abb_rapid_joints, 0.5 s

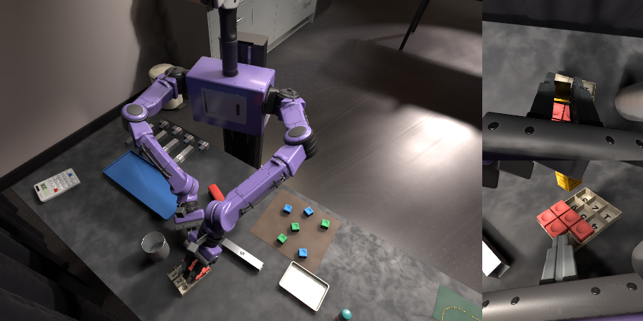R joints 95 9 73 74 40 41 52, 675 108 31, 70 44 -57, 53 -85 0, 0. L joints 107 25 62 63 93 41 4, 765 137 84, 65 -28 -70, -39 -92 0, 24. Torso joints 595. Base. Camera 946 368 889, -61 -22 -77, -34 94 0
T_ROB_R: MoveAbsJ [94.8,8.7,73.3,74.2,40.3,40.8,51.5], vmax, fine, tool0;
T_ROB_R: g_MoveTo 0.0;
T_ROB_L: MoveAbsJ [107.5,25.3,61.8,63.2,92.7,41.0,4.0], vmax, fine, tool0;
T_ROB_L: g_MoveTo 24.2;
Set_torso [595.1];
Set_base [0.0,0.0,0.0];

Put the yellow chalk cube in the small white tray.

T_ROB_R: MoveAbsJ [94.7,8.5,73.2,73.9,40.9,40.8,51.1], vmax, fine, tool0;
T_ROB_L: MoveAbsJ [120.8,41.5,49.1,82.6,75.3,42.7,31.1], vmax, fine, tool0;
T_ROB_L: g_MoveTo 18.2;
Set_base [0.1,0.0,0.0];
